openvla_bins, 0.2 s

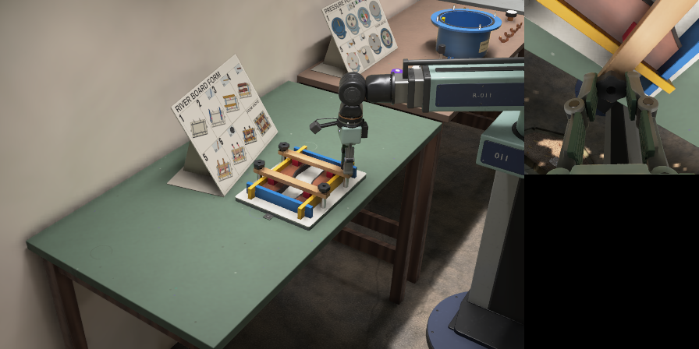R 233 -26 1733, 1 84 53, -5 -53 84, 28. Base. Camera 994, -1 -84 -54

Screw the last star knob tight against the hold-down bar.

128 128 128 128 128 128 111 128 128 128
